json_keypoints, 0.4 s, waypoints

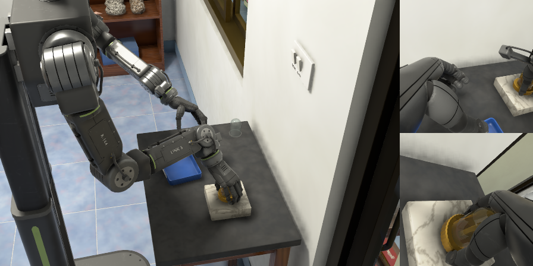R 455 -131 49, 0 -1 -100, 61 -79 0, 53, tips 13 5 104, 17 72 105, 3 71 105, -11 71 102, -23 72 92. L 392 72 148, 0 -68 -73, -100 0 0, 62, tips 13 -2 105, 18 -76 105, 3 -77 105, -10 -77 102, -24 -79 90. Base. Camera 127 -1109 1088, 19 76 -62, 97 -24 0
{"right": {"points": [455.6, -130.0, 169.1, 432.8, -101.9, 48.9, 477.9, -159.9, 49.3], "thumb": [12.9, 5.4, 104.5], "index": [17.2, 71.5, 105.3], "middle": [3.3, 71.4, 104.9], "ring": [-10.9, 71.3, 102.0], "little": [-22.8, 72.2, 92.5]}, "left": {"points": [392.5, 154.3, 235.7, 351.6, 72.4, 148.0, 433.3, 72.5, 147.9], "thumb": [12.7, -2.3, 104.6], "index": [17.6, -76.3, 105.5], "middle": [3.4, -77.1, 105.3], "ring": [-10.4, -77.1, 102.1], "little": [-23.6, -78.6, 90.1]}, "base": [0.0, 0.0, 0.000]}

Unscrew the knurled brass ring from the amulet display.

{"right": {"points": [455.3, -130.1, 169.8, 435.8, -111.5, 49.7, 474.1, -150.6, 49.9], "thumb": [15.1, 41.4, 96.5], "index": [17.2, 54.2, 103.3], "middle": [3.3, 63.6, 103.8], "ring": [-10.9, 68.3, 102.0], "little": [-22.8, 69.9, 91.9]}, "left": {"points": [392.4, 154.2, 235.9, 351.4, 72.4, 148.1, 433.2, 72.5, 148.0], "thumb": [12.9, -2.0, 104.6], "index": [17.6, -76.6, 105.5], "middle": [3.4, -76.8, 105.2], "ring": [-10.5, -76.9, 102.2]}}
